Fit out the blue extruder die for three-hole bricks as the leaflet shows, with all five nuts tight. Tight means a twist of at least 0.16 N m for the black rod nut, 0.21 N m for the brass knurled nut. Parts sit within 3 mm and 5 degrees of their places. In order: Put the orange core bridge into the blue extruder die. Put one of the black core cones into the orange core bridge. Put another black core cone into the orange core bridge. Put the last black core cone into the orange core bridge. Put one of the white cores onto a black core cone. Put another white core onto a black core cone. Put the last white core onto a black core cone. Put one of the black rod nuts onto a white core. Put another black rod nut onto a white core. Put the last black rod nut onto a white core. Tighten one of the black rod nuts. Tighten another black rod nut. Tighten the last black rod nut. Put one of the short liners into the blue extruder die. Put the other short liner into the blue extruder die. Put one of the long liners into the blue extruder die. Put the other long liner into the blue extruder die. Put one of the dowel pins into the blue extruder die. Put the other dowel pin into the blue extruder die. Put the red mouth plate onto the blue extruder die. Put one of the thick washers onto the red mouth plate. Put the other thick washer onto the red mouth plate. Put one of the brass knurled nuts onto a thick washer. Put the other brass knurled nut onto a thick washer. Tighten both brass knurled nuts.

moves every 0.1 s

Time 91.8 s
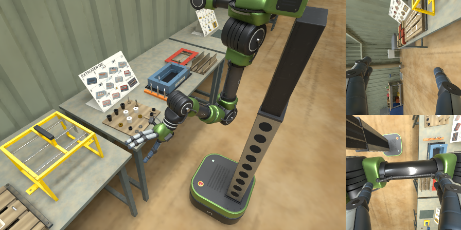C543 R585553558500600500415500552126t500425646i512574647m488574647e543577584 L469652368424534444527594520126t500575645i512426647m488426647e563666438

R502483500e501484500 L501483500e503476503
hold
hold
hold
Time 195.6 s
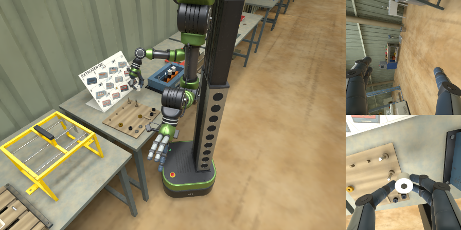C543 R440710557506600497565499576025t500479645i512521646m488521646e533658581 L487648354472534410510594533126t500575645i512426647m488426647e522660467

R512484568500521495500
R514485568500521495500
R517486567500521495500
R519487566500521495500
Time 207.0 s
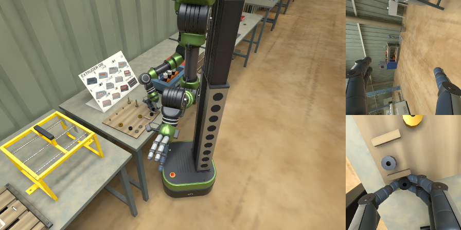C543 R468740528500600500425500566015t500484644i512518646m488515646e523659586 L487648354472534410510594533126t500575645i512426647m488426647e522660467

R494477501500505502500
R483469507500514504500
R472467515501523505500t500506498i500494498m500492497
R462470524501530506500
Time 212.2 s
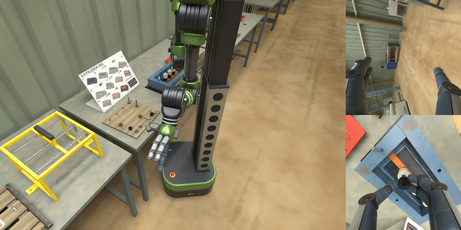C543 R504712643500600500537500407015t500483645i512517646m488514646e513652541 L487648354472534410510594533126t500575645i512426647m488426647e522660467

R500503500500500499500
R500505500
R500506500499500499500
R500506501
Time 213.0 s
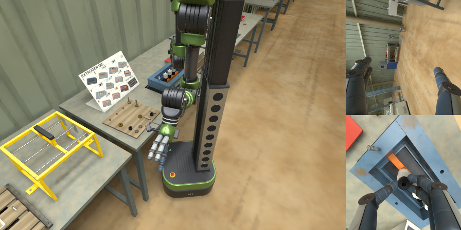C543 R504716643502600499537499407015t500483645i512517646m488514646e514653541 L487648354472534410510594533126t500575645i512426647m488426647e522660467

R501507500
R501505500
hold
hold
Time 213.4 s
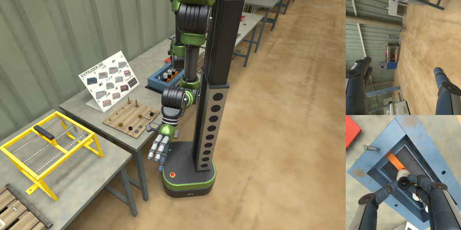C543 R504717642502600499537499407015t500483645i512517646m488514646e514653541 L487648354472534410510594533126t500575645i512426647m488426647e522660467

hold
R501500501
hold
Rt500506498i500497499m500494498
Rt500502500i500499500m500498500
Rt500499500i500501500m500501500
Rt500498500i500502500m500502500
Rt500496500i500503500m500503500
Rt500496500i500504500m500504500
Rt500495500i500505500m500508500
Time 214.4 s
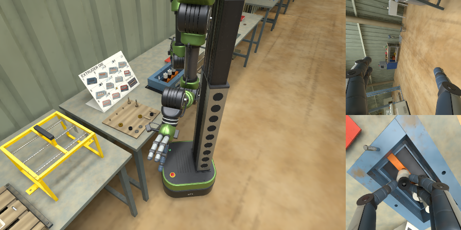C543 R504717643502600499537499407022t500479645i512520646m488517647e514653541 L487648354472534410510594533126t500575645i512426647m488426647e522660467

Rt500496500
hold
Rm500502500
R500498500
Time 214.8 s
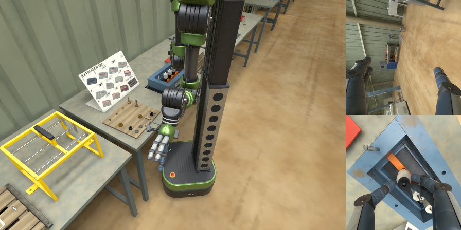C543 R504717643502600499537499407032t500475646i512524646m488524647e514653541 L487648354472534410510594533126t500575645i512426647m488426647e522660467

R500488500
R500476500
R498464500499498500500
R494460498498495499500
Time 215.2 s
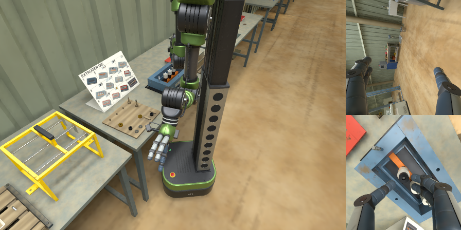C543 R503709642502600499538498408032t500475646i512524646m488524647e514652541 L487648354472534410510594533126t500575645i512426647m488426647e522660467

R481472497498485498500
R467490496498475497500
R456503495499468496500
R452509494500466496500
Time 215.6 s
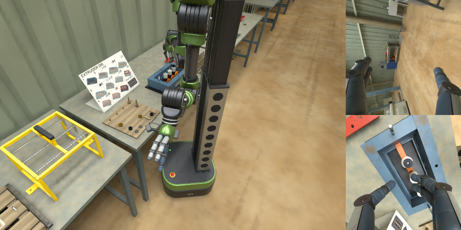C543 R493705641507600499562495422032t500475646i512524646m488524647e519653544 L487648354472534410510594533126t500575645i512426647m488426647e522660467

R450510492501465497500
R449510489502465498500
R449510486502465498500
R449510483503465499500
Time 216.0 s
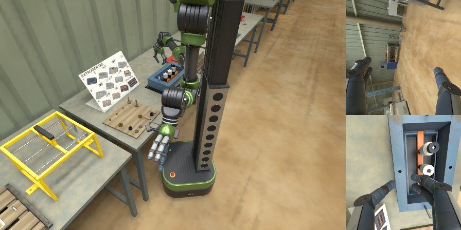C543 R475708638510599504588493452032t500475646i512524646m488524647e526655551 L487648354472534410510594533126t500575645i512426647m488426647e522660467

R449509479503464499500
R449509475503464500500
R450509471503464500500
R451509467503465500500
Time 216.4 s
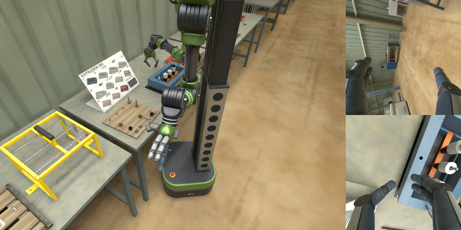C543 R458711629509599512599492492032t500475646i512524646m488524647e530656558 L487648354472534410510594533126t500575645i512426647m488426647e522660467

R452508463503465501500
R454508459503464501500
R457508455502464501500
R460508451502464501500
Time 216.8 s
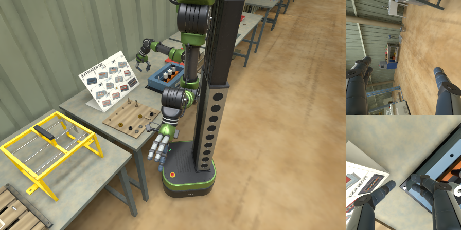C543 R442714616503598519594491532032t500475646i512524646m488524647e531657566 L487648354472534410510594533126t500575645i512426647m488426647e522660467

R464508447502465501500
R469507444501465501500
R474506440500464500500
R480505438500464499500
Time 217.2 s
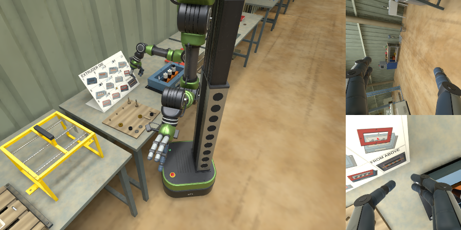C543 R431716597495598521573490567032t500475646i512524646m488524647e530658572 L487648354472534410510594533126t500575645i512426647m488426647e522660467

R487505435499464499500
R493504434499465498500
R500503433498465497500
R506502433498464496500
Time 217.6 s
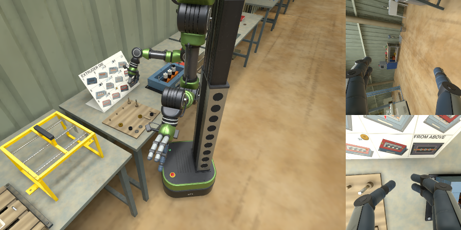C543 R428718575490598517540488591032t500475646i512524646m488524647e528659577 L487648354472534410510594533126t500575645i512426647m488426647e522660467

R511502435498464496500
R516501436498464496500
R521502438498465496500
R525501440498465495500
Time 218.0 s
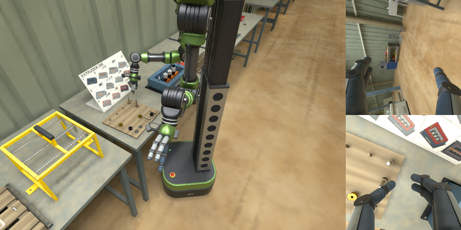C543 R433718553488599512500488599032t500475646i512524646m488524647e525659581 L487648354472534410510594533126t500575645i512426647m488426647e522660467

R529501444498465495500
R533501447499464494500
R537502450499464494500
R539502453499465494500
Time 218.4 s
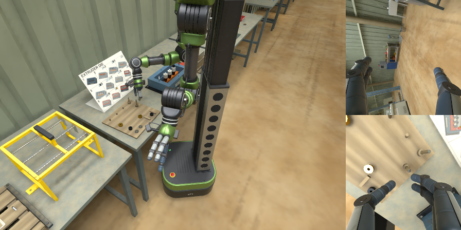C543 R444719535490599507459489591032t500475646i512524646m488524647e521660582 L487648354472534410510594533126t500575645i512426647m488426647e522660467

R540503457498465494500
R542503461498465493500
R543506466498465493500
R542510470498466493500
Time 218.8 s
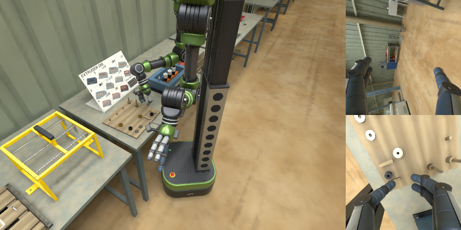C543 R455720522494600503429493571032t500475646i512524646m488524647e517660582 L487648354472534410510594533126t500575645i512426647m488426647e522660467

R534518477498470494500
R526526484498476495500
R515529492498485496500
R507527497
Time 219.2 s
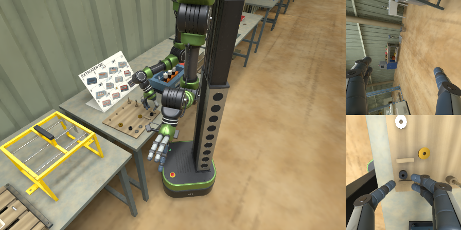C543 R465728515500600501411500546032t500475646i512524646m488524647e514660580 L487648354472534410510594533126t500575645i512426647m488426647e522660467

R503519500
hold
hold
hold
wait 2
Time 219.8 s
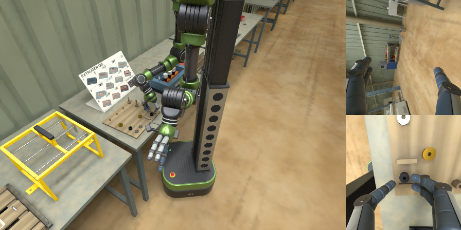C543 R466732515500600500411500545032t500475646i512524646m488524647e513660579 L487648354472534410510594533126t500575645i512426647m488426647e522660467

R501509501
R501517501500500501500
R501522501
R501520501
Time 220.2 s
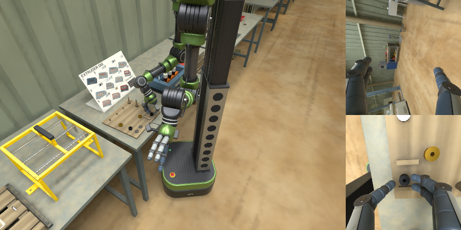C543 R466737515500600500411500545032t500475646i512524646m488524647e512660579 L487648354472534410510594533126t500575645i512426647m488426647e522660467

R501513501
hold
R501502501
hold
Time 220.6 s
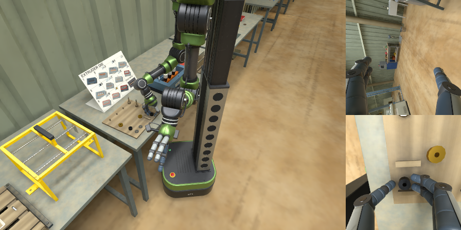C543 R466740515500600500411500545032t500475646i512524646m488524647e512660578 L487648354472534410510594533126t500575645i512426647m488426647e522660467

hold
hold
Rt500509500i500492500m500492500
Rt500502500i500499500m500499500
Rt500506498i500496499m500495499
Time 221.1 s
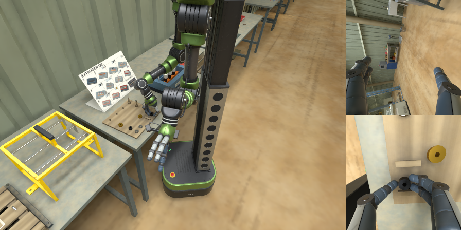C543 R466740515500600500411500545024t500479646i512521646m488521647e512660578 L487648354472534410510594533126t500575645i512426647m488426647e522660467

Rt500505500i500495500m500495500
Rt500504500i500496500m500495500
Rt500503501i500496501m500496501
Rt500501500i500499500m500499500
Rt500506497i500495498m500495498
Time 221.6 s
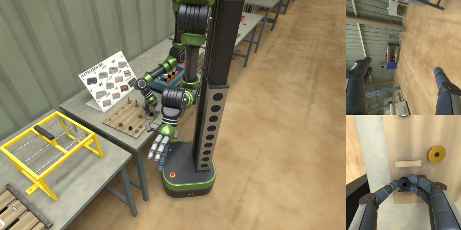C543 R466740515500600500411500545018t500482646i512518647m488517647e512660578 L487648354472534410510594533126t500575645i512426647m488426647e522660467

Rt500511495i500492496m500492496
Rt500512495i500491496m500491496
Ri500491497m500490497
Rt500507498i500494498m500494498
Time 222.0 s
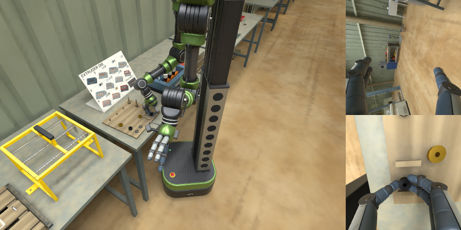C543 R466740515500600500411500545015t500484644i512517646m488516646e512660578 L487648354472534410510594533126t500575645i512426647m488426647e522660467

hold
hold
hold
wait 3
R499487501500502501500
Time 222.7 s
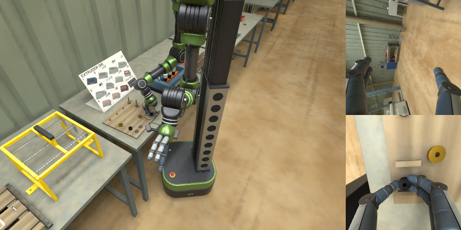C543 R466740515500600500411500545015t500484645i512517646m488516646e512660578 L487648354472534410510594533126t500575645i512426647m488426647e522660467

R495475503500505502500
R484466512501514503500
R472465524502523504500
R464469538503530503500
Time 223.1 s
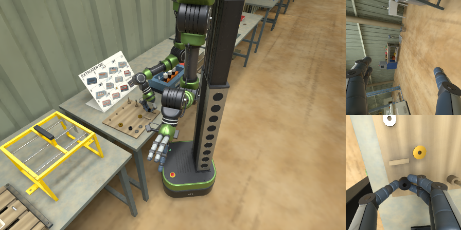C543 R461731518497600501417497556015t500484645i512517646m488516646e515660581 L487648354472534410510594533126t500575645i512426647m488426647e522660467

R461474547504533502500t500509497i500493498m500493498
R463479554504535501500t500510496i500492498m500492497
R467482559504535501500t500511495i500491497m500491496
R472485562504535500500t500511496m500490497
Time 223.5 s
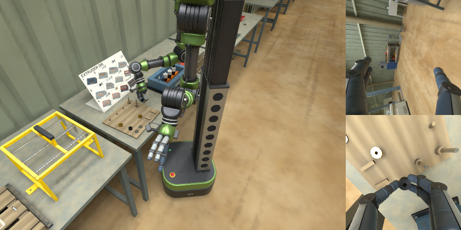C543 R450724533497600506441494581015t500484645i512517646m488516646e519660581 L487648354472534410510594533126t500575645i512426647m488426647e522660467

R476486564505535500500
R482488565505536499500
R487488566505536499500
R492488567504536498500
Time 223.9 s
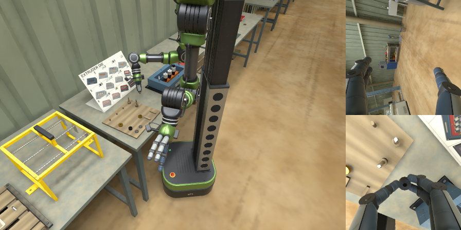C543 R441719557502599511483490598015t500485644i512517646m488516647e523660580 L487648354472534410510594533126t500575645i512426647m488426647e522660467

R497488566504536498500
R503487565503536498500
R507487563503536498500
R512485561503535498500
